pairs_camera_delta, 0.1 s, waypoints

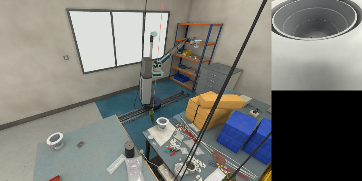R 1196 -883 2319, 63 69 -35, -72 36 -59, 84. Base. Camera 1174, 0 -85 -53

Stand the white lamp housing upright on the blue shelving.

position x=-1 y=-1 z=-1 rotation rx=+0.0 ry=+0.0 rz=-0.1 grip=-20 | base forward=+91 left=+32 turn_left=+5.8
